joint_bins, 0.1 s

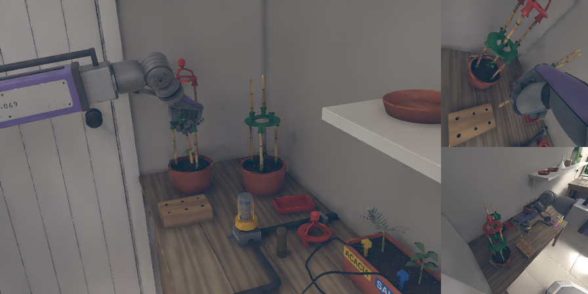R joints 20 95 46 27 -69 -49, 637 -123 251, 0 0 -100, 91 41 0, 0, tips 26 63 96, 21 92 122, 5 33 100, -8 27 80, -18 28 72. Torso joints 686. Base. Camera 71 -1038 639, 56 74 -37, 79 -62 -5

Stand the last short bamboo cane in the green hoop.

129 131 144 127 127 133 0 128 128 128 128 128 128 128 128 128 128 128 128 128 128 128 128 128 128 128
